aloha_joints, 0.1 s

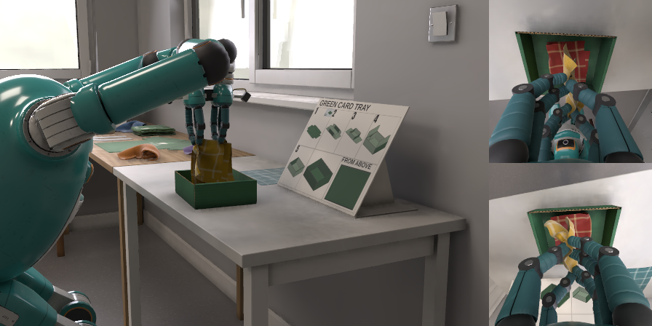R joints 142 46 -77 100 109 -96 -2, 459 0 169, 6 -4 -100, 1 100 -4, 0, tips 0 -10 145, 12 4 145, -12 3 147. L joints 142 44 -82 82 -65 94 -22, 524 0 169, -7 -5 -100, -2 -100 5, 0, tips 0 1 145, 12 -13 144, -12 -8 148. Torso joints 273. Base. Camera 28 -1478 365, 35 92 -17, 93 -36 -1
[2.473, 0.772, -1.432, 1.423, -1.140, 1.636, -0.389, 0.00, 0.000, 0.001, 0.145, 0.012, -0.013, 0.144, -0.012, -0.008, 0.148, 2.477, 0.797, -1.336, 1.753, 1.896, -1.676, -0.041, 0.00, 0.000, -0.010, 0.145, 0.012, 0.004, 0.145, -0.012, 0.003, 0.147, 0.273, 0.000, 0.000, 0.000]

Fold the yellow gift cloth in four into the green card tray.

[2.506, 0.746, -1.429, 1.377, -1.129, 1.688, -0.394, 0.00, 0.000, -0.009, 0.140, 0.012, -0.011, 0.144, -0.012, 0.008, 0.141, 2.490, 0.816, -1.309, 1.742, 1.916, -1.686, -0.047, 0.00, 0.000, 0.002, 0.140, 0.012, -0.002, 0.142, -0.012, -0.008, 0.142, 0.273, 0.000, 0.000, 0.000]
